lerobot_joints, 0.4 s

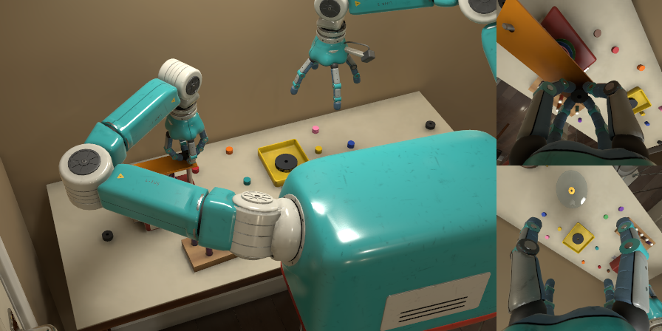R joints 143 24 -118 80 -28 71 146, 419 11 306, 0 0 -100, 0 100 0, 126, tips 0 -73 123, 72 0 123, 0 72 123, -72 0 123. L joints 67 76 -52 113 -85 95 61, 421 330 170, 0 0 -100, 99 15 0, 20, tips 0 17 122, 16 0 122, 0 -17 122, -17 0 122. Torso joints 410. Base. Camera -665 475 1230, 68 -18 -71, -26 -97 0
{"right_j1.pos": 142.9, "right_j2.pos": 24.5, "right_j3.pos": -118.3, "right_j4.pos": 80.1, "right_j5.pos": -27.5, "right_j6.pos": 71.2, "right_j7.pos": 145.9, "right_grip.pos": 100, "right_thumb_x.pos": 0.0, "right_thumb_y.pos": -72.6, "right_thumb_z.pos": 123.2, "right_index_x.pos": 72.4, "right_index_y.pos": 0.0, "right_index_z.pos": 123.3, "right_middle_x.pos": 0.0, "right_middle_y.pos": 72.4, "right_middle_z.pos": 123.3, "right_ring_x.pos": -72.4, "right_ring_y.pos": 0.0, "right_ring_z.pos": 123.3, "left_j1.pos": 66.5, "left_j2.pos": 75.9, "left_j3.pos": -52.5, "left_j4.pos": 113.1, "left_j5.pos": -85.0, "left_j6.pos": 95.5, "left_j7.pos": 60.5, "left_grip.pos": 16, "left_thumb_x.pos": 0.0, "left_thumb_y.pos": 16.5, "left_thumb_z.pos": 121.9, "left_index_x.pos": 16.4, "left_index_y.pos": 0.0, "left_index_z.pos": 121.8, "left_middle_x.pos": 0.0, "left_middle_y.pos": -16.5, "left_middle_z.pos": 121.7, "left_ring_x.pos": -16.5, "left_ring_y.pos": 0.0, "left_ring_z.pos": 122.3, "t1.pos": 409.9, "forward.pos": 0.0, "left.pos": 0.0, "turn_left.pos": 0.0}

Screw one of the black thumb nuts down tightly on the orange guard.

{"right_j1.pos": 142.9, "right_j2.pos": 24.5, "right_j3.pos": -118.3, "right_j4.pos": 80.2, "right_j5.pos": -27.5, "right_j6.pos": 71.2, "right_j7.pos": 145.9, "right_grip.pos": 100, "right_thumb_x.pos": 0.0, "right_thumb_y.pos": -72.5, "right_thumb_z.pos": 123.2, "right_index_x.pos": 72.3, "right_index_y.pos": 0.0, "right_index_z.pos": 123.3, "right_middle_x.pos": 0.0, "right_middle_y.pos": 72.3, "right_middle_z.pos": 123.3, "right_ring_x.pos": -72.3, "right_ring_y.pos": 0.0, "right_ring_z.pos": 123.3, "left_j1.pos": 65.4, "left_j2.pos": 75.3, "left_j3.pos": -50.5, "left_j4.pos": 113.0, "left_j5.pos": -85.4, "left_j6.pos": 96.8, "left_j7.pos": 6.2, "left_grip.pos": 4, "left_thumb_x.pos": 0.0, "left_thumb_y.pos": 7.9, "left_thumb_z.pos": 117.4, "left_index_x.pos": 3.7, "left_index_y.pos": 0.0, "left_index_z.pos": 115.0, "left_middle_x.pos": 0.0, "left_middle_y.pos": -3.8, "left_middle_z.pos": 115.9, "left_ring_x.pos": -2.0, "left_ring_y.pos": 0.0, "left_ring_z.pos": 114.7, "t1.pos": 409.8, "forward.pos": 0.0, "left.pos": 0.0, "turn_left.pos": 0.0}
